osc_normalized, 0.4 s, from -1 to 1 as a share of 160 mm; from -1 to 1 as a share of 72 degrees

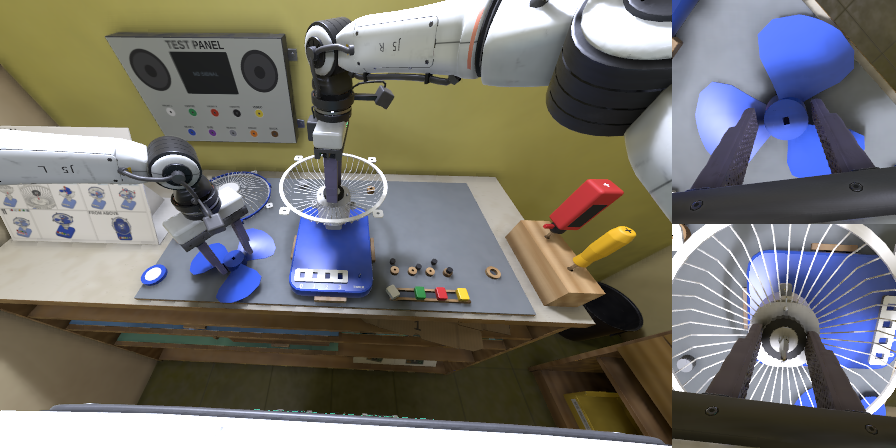R 543 24 154, 0 0 -100, -100 10 -1, 47. L 420 252 41, 0 0 -100, -79 62 0, 59. Camera 148 3 490, 65 3 -76, 4 -100 0

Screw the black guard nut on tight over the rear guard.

[-0.002, 0.000, -0.001, 0.003, 0.001, -0.353, 0.38, 0.000, 0.000, 0.000, 0.000, 0.000, 0.000, 0.08]
